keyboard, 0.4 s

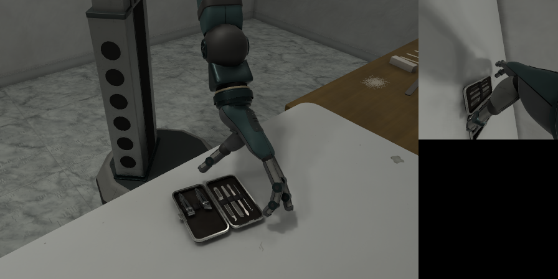R 53 424 416, -37 86 -35, 77 7 -63, 96, tips 16 -20 120, 27 141 100, 4 119 118. Camera 451, 2 61 79, 100 -3 0

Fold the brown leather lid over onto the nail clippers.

> f3 index -1 -1 0
